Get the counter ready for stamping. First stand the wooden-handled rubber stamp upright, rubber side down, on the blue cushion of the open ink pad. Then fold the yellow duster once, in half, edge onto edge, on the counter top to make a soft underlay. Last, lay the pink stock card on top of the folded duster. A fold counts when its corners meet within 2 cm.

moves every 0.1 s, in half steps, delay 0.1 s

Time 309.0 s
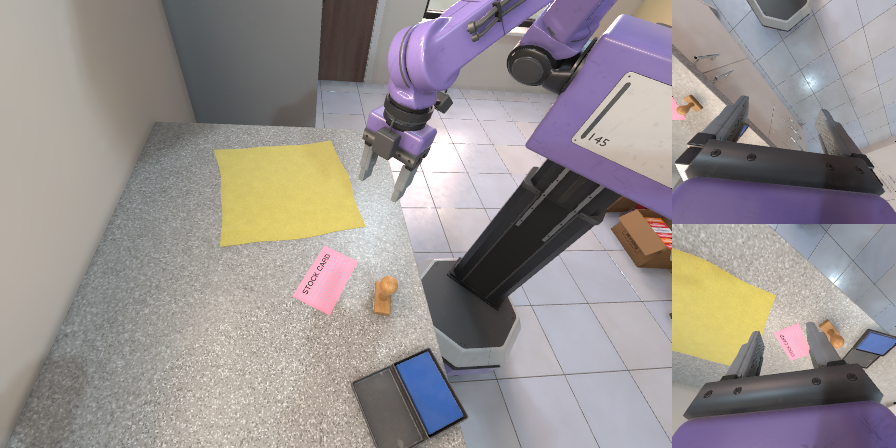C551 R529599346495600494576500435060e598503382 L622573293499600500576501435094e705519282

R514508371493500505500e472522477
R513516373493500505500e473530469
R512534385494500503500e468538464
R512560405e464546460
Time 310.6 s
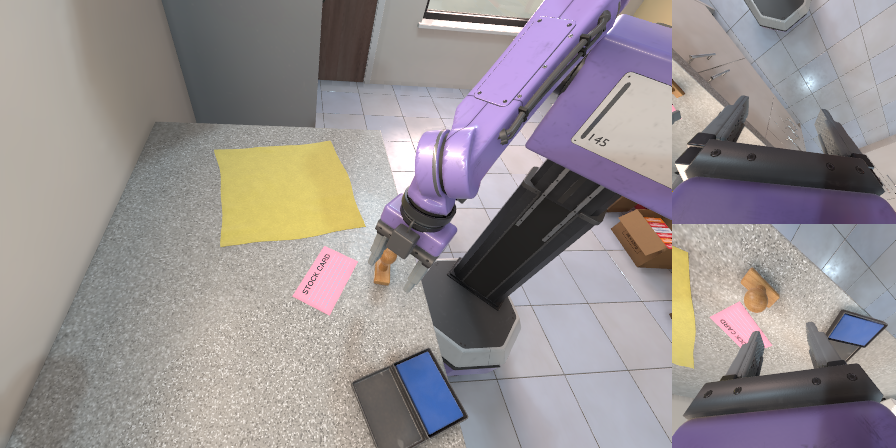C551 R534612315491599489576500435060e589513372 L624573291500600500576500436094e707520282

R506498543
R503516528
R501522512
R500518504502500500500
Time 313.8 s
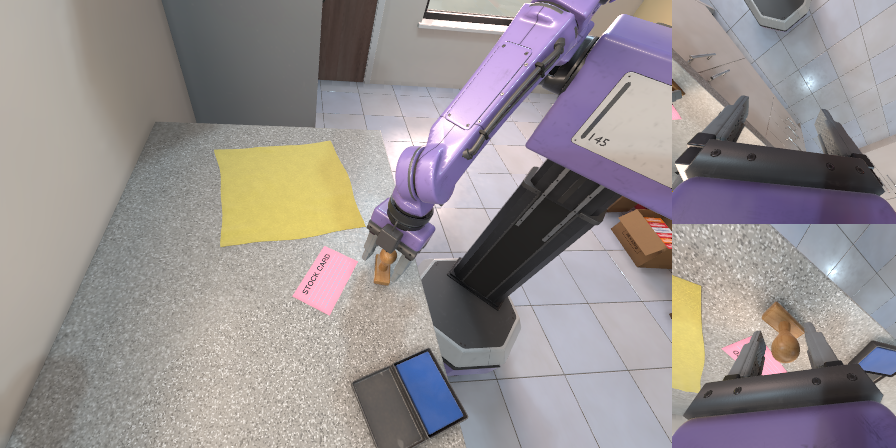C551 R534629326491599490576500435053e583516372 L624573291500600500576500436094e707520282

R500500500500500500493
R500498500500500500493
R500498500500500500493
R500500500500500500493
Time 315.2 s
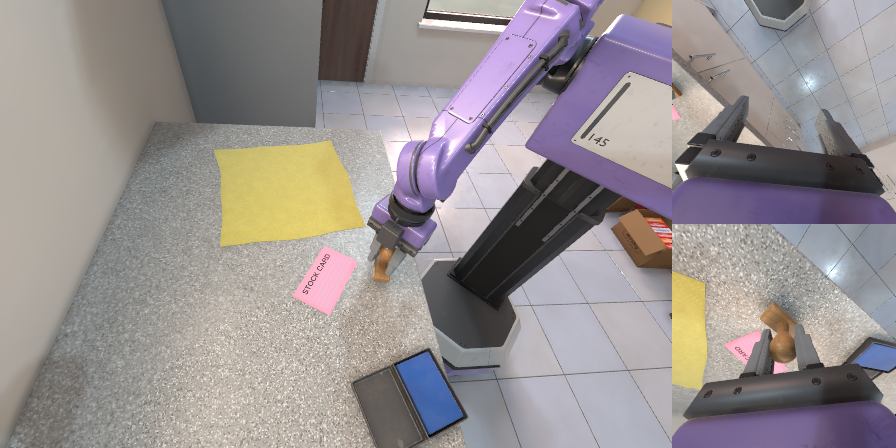C551 R533624326491599490576500435030e585513374 L624573291500600500576500436094e707520282

R502454500
R500476500
hold
hold
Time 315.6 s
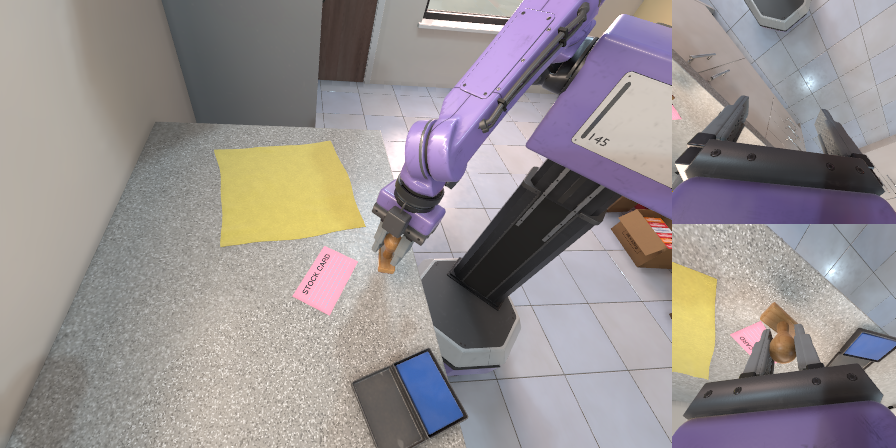C551 R534618326491599490576500435030e587511376 L624573291500600500576500436094e707520282

hold
R509496471500490500500
R516494439500480500500
R526492406500470500500e504530466
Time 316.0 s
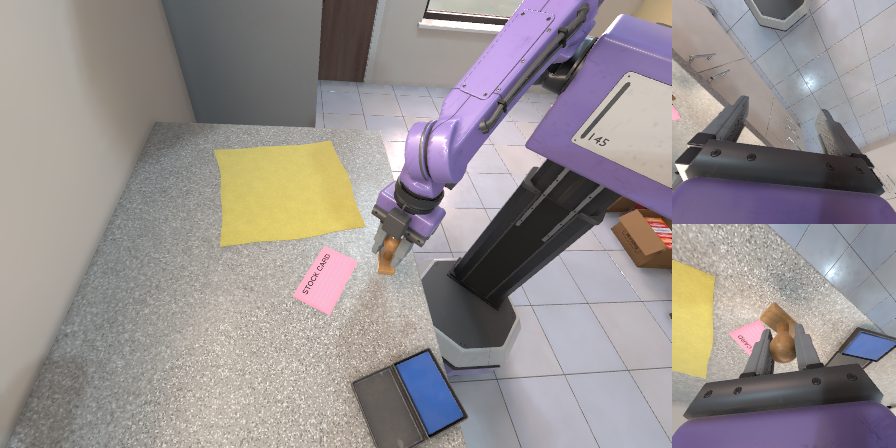C551 R534618324491599489578500437030e587511376 L624573291500600500576500436094e707520282

R530492387500464500500e502540460
R533492377498460500500e499546456
R534490373498460500500
R536490373498460500500
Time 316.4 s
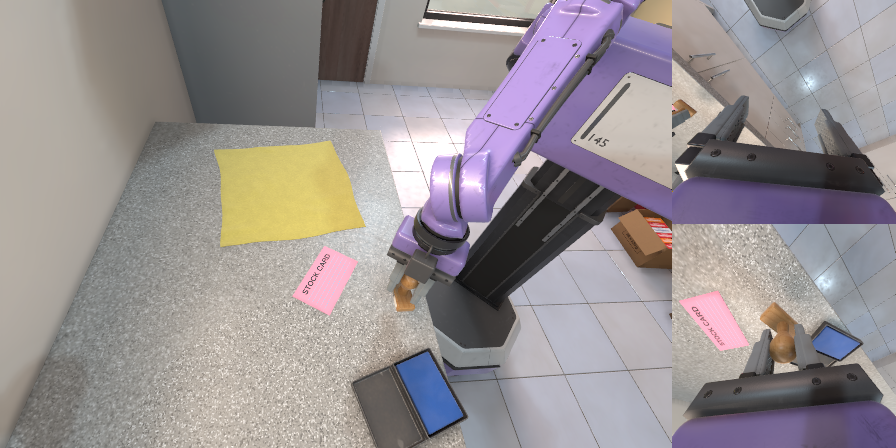C551 R539617305494599488589500455030e587517369 L624573291500600500576500436094e707520282

R535492375498460500500e476574457
R533504377498468500500e477590455
R528518384498478500500e477610451
R521536412498488500500
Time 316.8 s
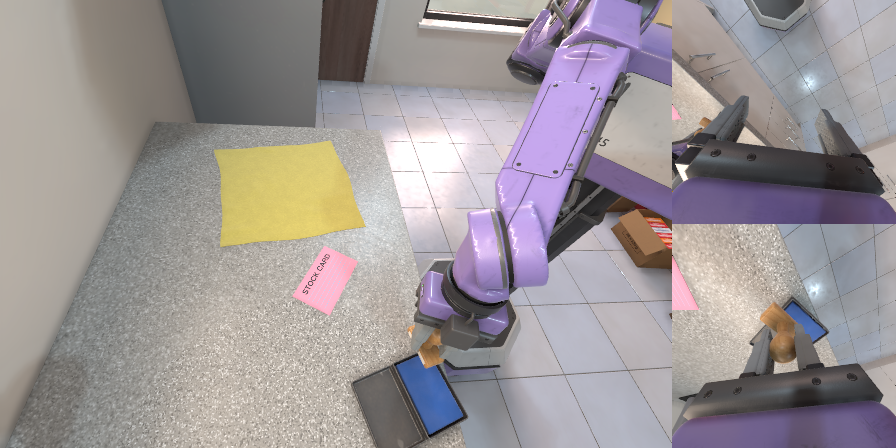C551 R546616281497599487597499477030e583534359 L624573291500600500576500436094e707520282

R514548443
R507546475
R503536490
R500520498
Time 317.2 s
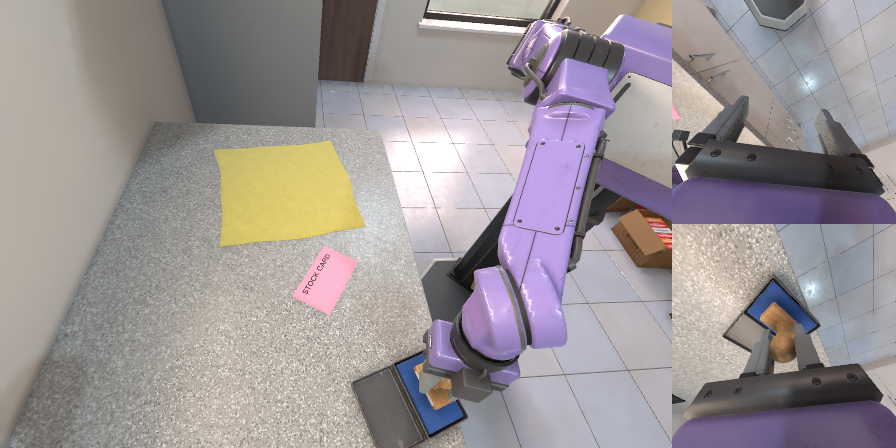C551 R548624273498599486598499480030e582546355 L624573291500600500576500436094e707520282

hold
hold
hold
R500500502500500500525
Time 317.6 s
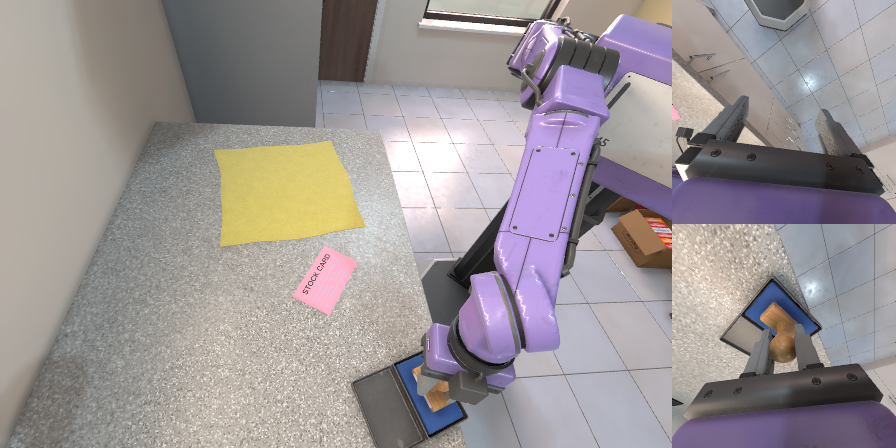C551 R548625273498599486598499479030e582547355 L624573291500600500576500436094e707520282

hold
hold
hold
R500496500
R500478504
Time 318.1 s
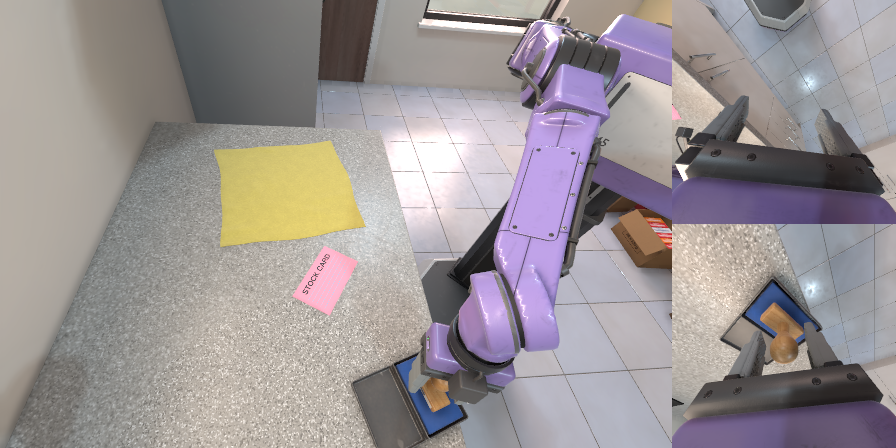C551 R548625273498599486598499479055e582547355 L624573291500600500576500436094e707520282

R501452506
R501420512
R502402520
R493418548502504500500
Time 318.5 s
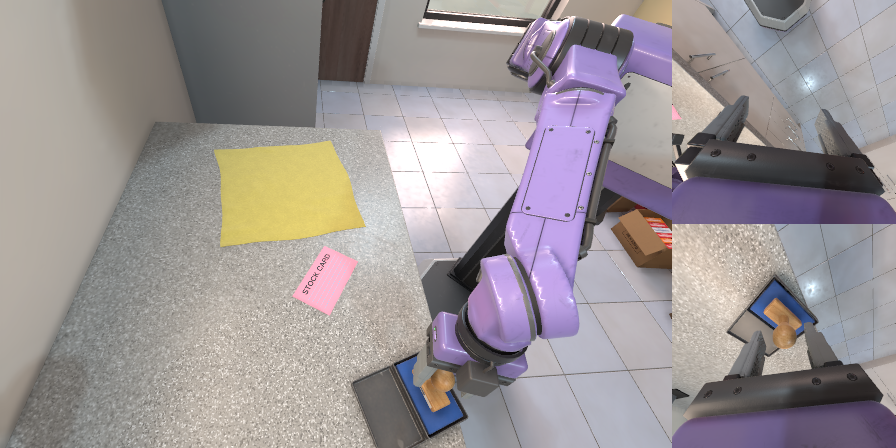C551 R548614275497599486598500479055e583539357 L624573291500600500576500436094e707520282

R482450579502512500500
R471484606504526498500
R463502621504540496500
R463514625505550494500
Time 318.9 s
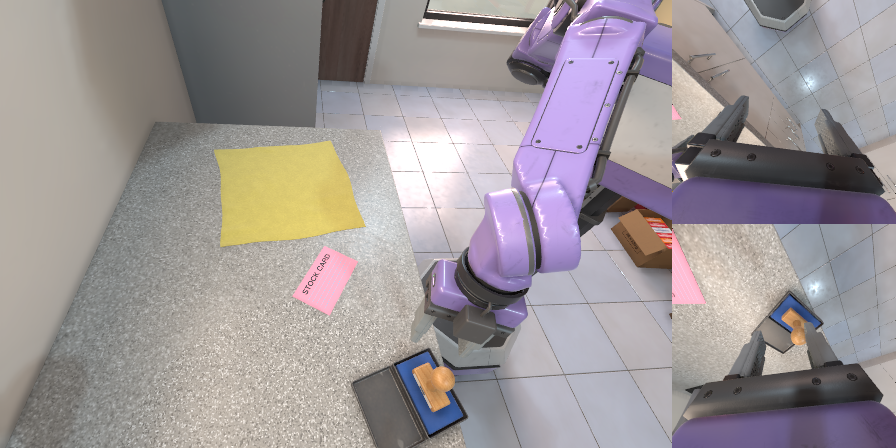C551 R544608290496599488595500467055e584523366 L624573291500600500576500436094e707520282

R462518627505556492493
R464518627507558493500e510456537
R464518627507560493493
R465518625509560495500
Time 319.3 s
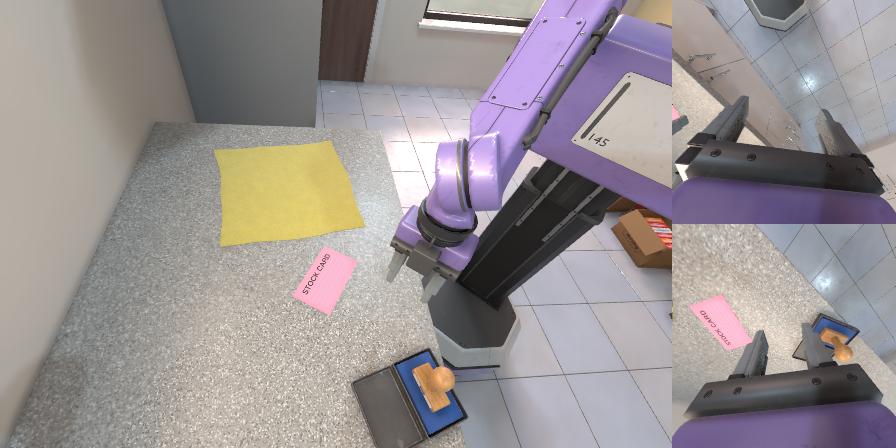C551 R537611312497600492578497437042e586514373 L624573291500600500576500436094e707520282

R465518625507560495500
R465518625507558495500
R465518625507558495500
R465524623507556495500
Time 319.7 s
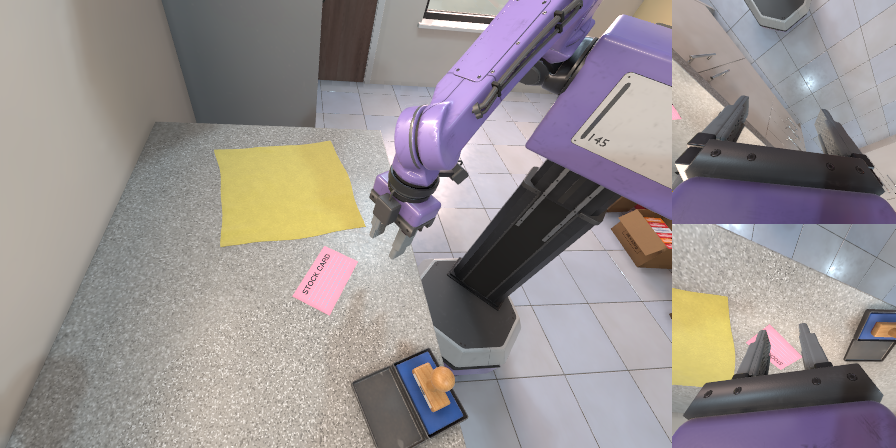C551 R531614334498600496551498414042e585509379 L624573291500600500576500436094e707520282

R467530619507552495500
R471550606504538496500
R477564586504524498500
R484570555
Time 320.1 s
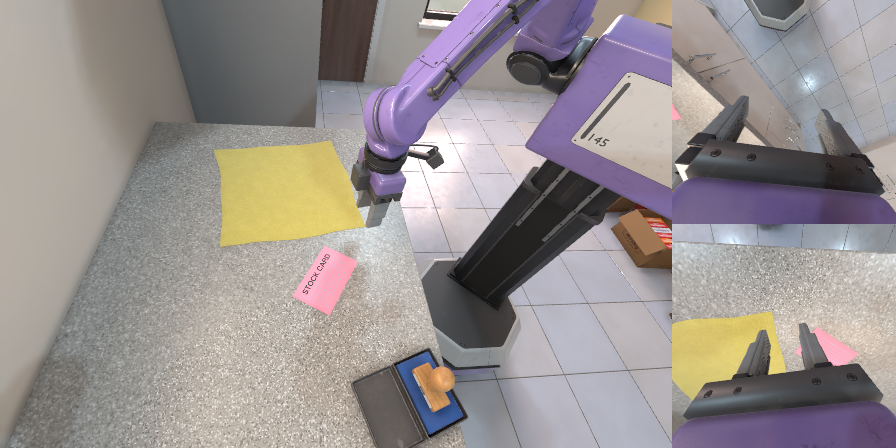C551 R526622353500600499528499404042e580510382 L624573291500600500576500436094e707520282

R491560527502504500500
R497538508
R500518500
hold
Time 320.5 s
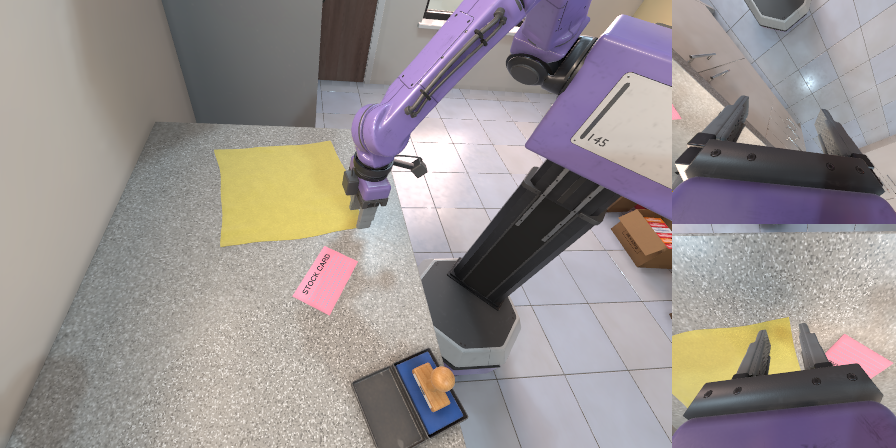C551 R524630356500600500526500403042e576513381 L624573291500600500576500436094e707520282

hold
hold
R500516504
R499532506
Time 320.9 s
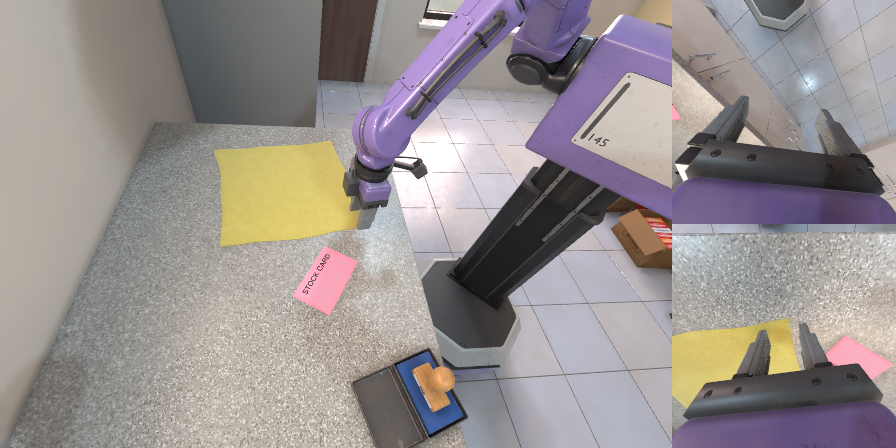C551 R524630356500600500526500403042e576513381 L624573291500600500576500436094e707520282

R499540506
R500534504
R500522502
hold
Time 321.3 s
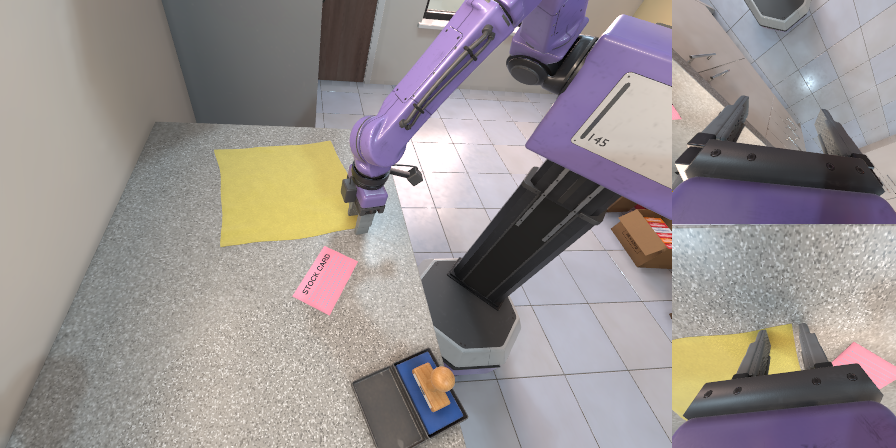C551 R524635357499600500526500403042e573516380 L624573291500600500576500436094e707520282

hold
hold
R500508504498500498493
R499502508
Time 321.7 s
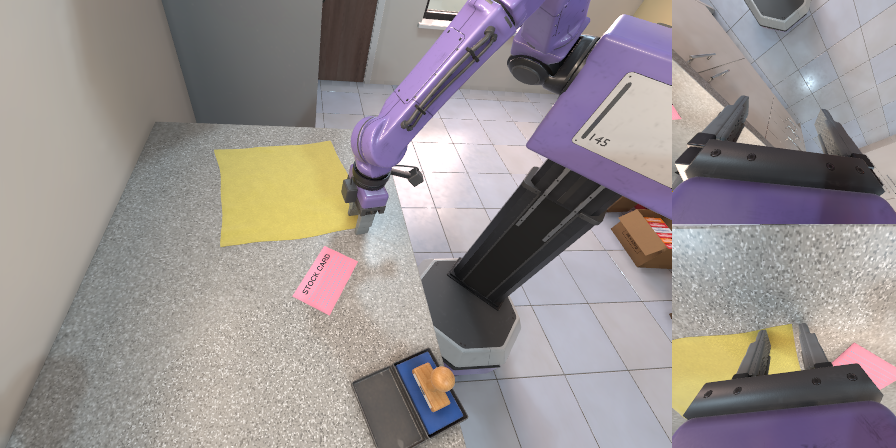C551 R524635357499600501526501403040e573516379 L624573291500600500576500436094e707520282

R497502508498500498493
R497502510
R497502510500500500493
R499502512
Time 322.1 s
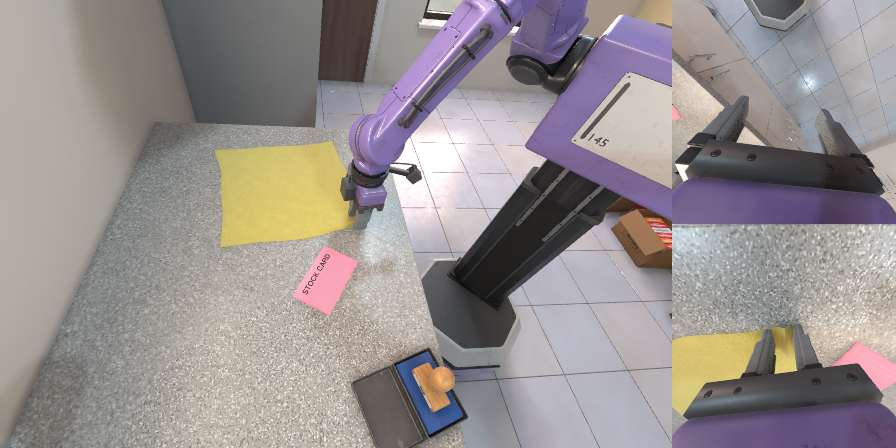C551 R524635358500600500526500403021e573516381 L624573291500600500576500436094e707520282

R499502512500500500493
R497502512
R497502512498500500495
R497502512
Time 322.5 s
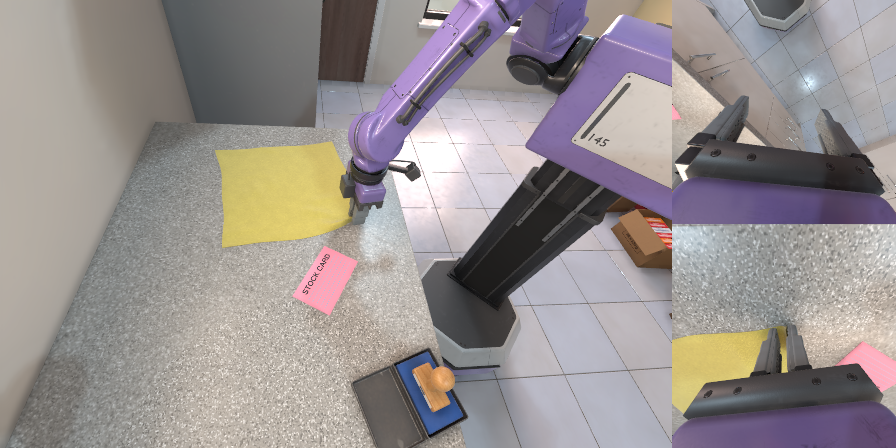C551 R524635360500600500526500403008e572515382 L624573291500600500576500436094e707520282

R499502508500500500497
hold
R500502502500500500506
R500502500500500500497
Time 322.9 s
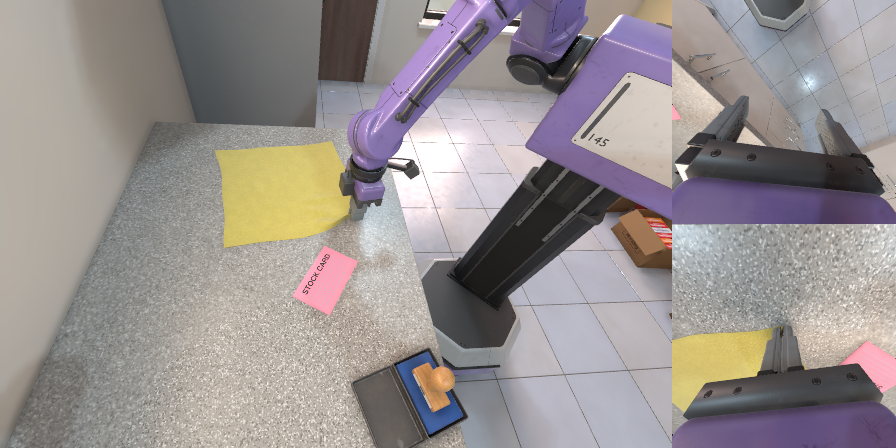C551 R523635361500600500526500403007e572515382 L624573291500600500576500436094e707520282

R500502500500500500497
hold
R500502500500500500497
hold
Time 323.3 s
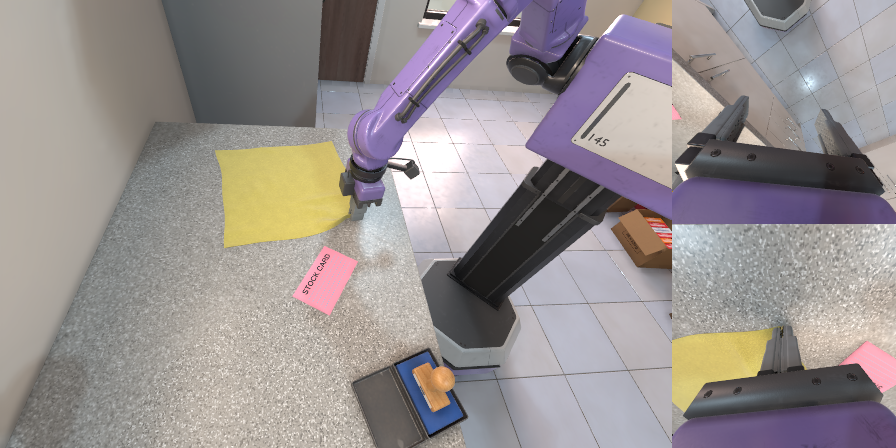C551 R523635361500600500526500403002e572515382 L624573291500600500576500436094e707520282

R500494500
R500484500500500500504
R500472500
R500468500
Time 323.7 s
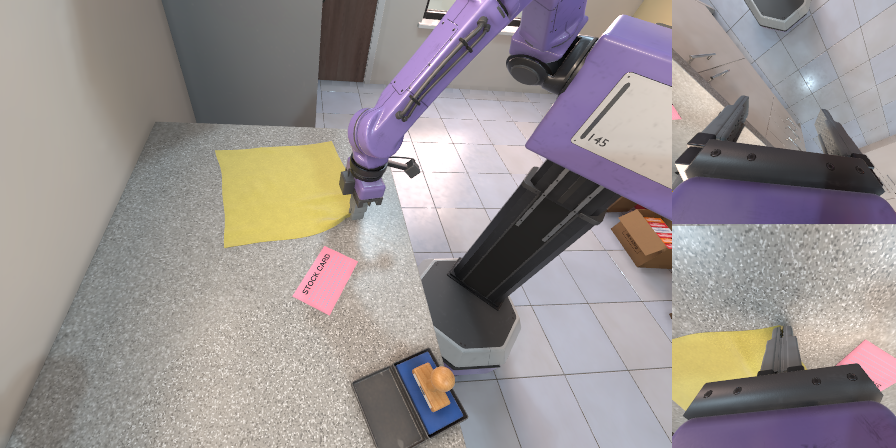C551 R523633361500600500526500403003e573514383 L624573291500600500576500436094e707520282

R500476502
hold
hold
R500500500
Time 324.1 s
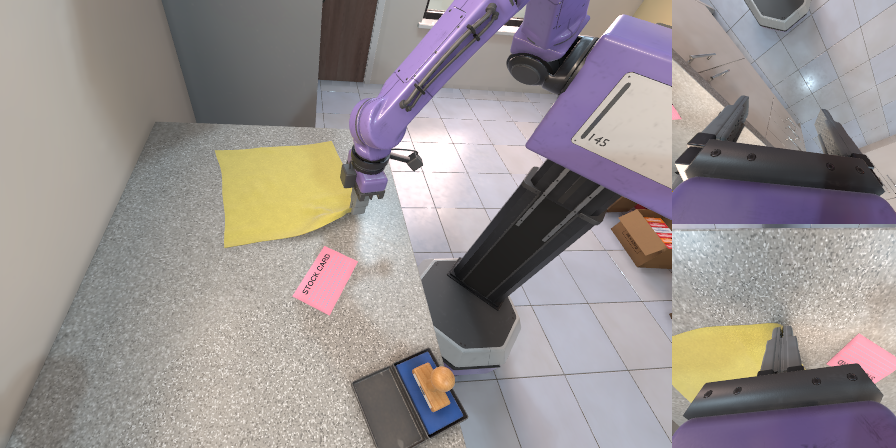C551 R523630361500600500526500403003e574512384 L624573291500600500576500436094e707520282

hold
hold
hold
hold
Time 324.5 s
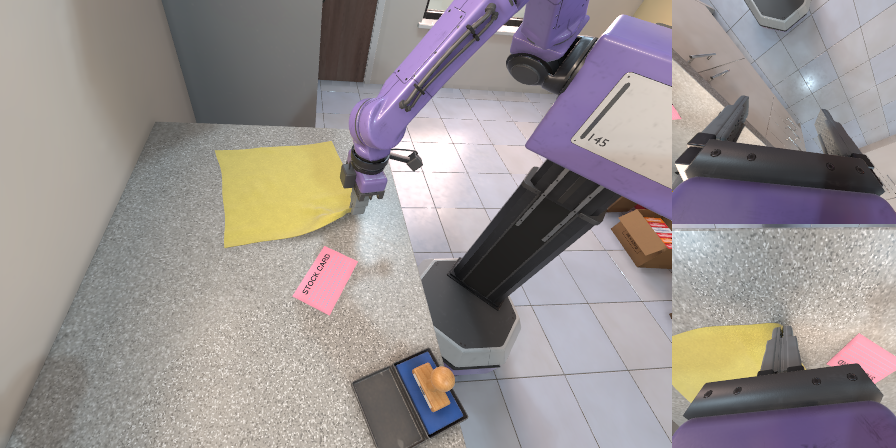C551 R523630361500600500526500403003e574512384 L624573291500600500576500436094e707520282

hold
R497484514
R493464529
R489442551
R485430567e521460544
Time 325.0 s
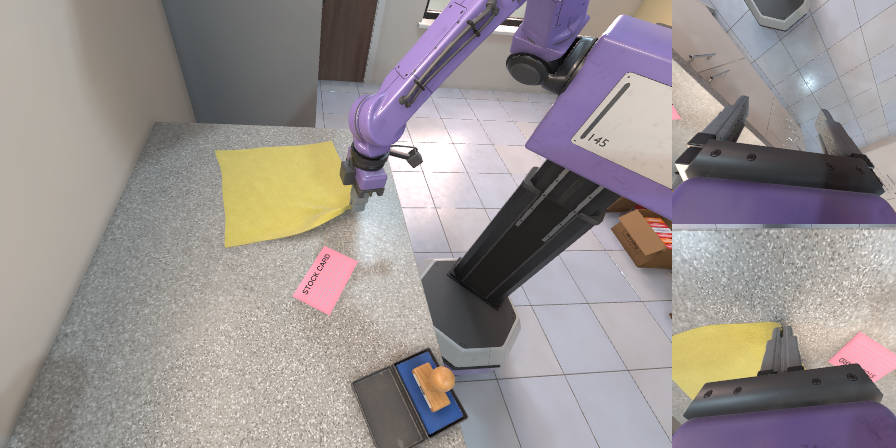C551 R522627364500600500526500403003e576509387 L624573291500600500576500436094e707520282

R483428581e523460551
R481432588
R478448598
R475464604
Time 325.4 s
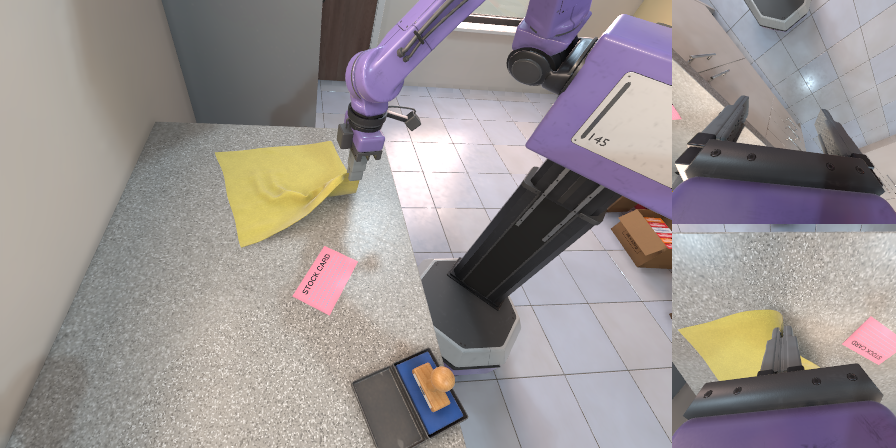C551 R519614378499600500526500403003e579502397 L624573291500600500576500436094e707520282

R474486610
R474504610
R475524606
R478538598
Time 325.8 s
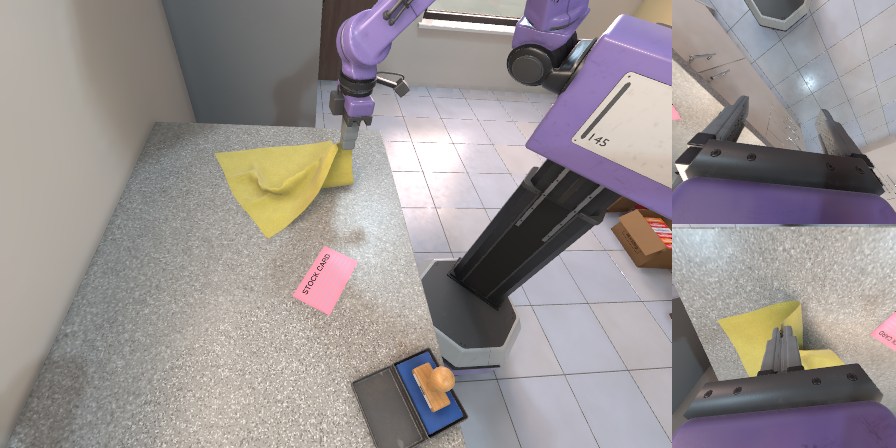C551 R515612396500600500526500403003e576501407 L624573291500600500576500436094e707520282

R481540580
R486536559
R492522533
R499510514
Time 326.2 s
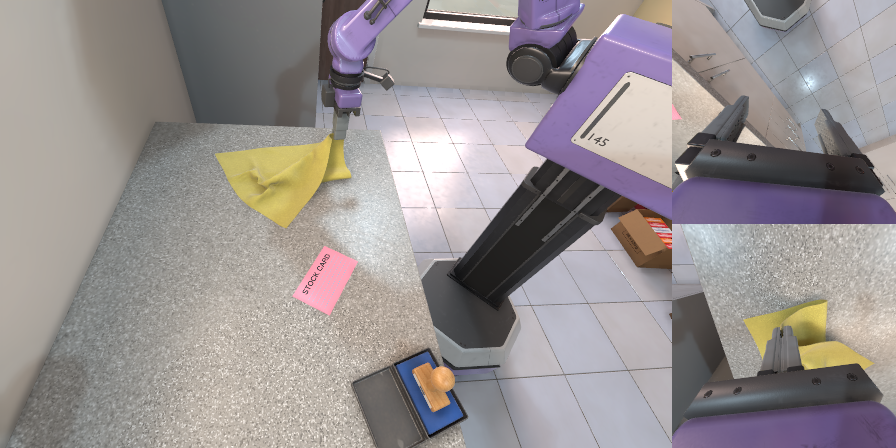C551 R512618409500600500526500403003e571503411 L624573291500600500576500436094e707520282

R502502504500502500500
R502500500
hold
hold
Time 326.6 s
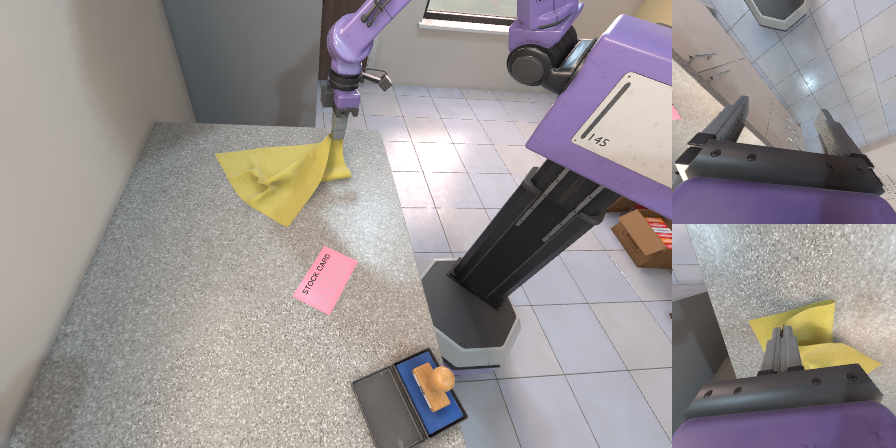C551 R511619411500600500525500403003e570504412 L624573291500600500576500436094e707520282

hold
R494516515
R491534531
R487554547
R485564549
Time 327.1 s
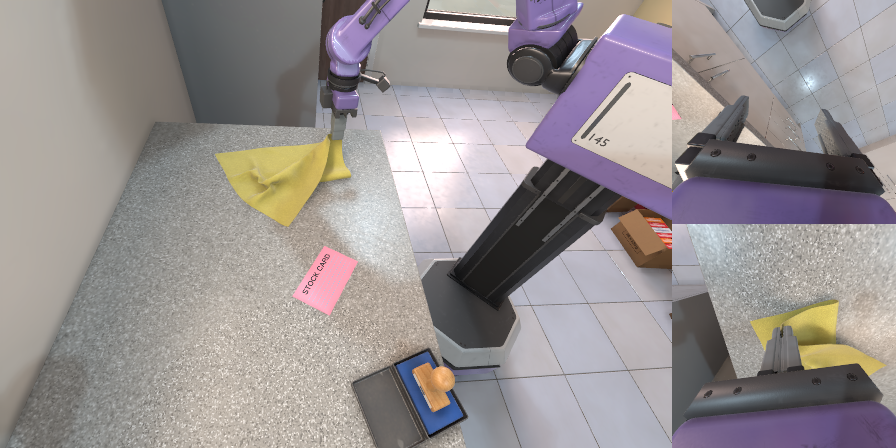C551 R510623414500600500525500403003e566506415 L624573291500600500576500436094e707520282

R488562541
R491552527500500500540
R496532522500500500540
R496514520500500500530
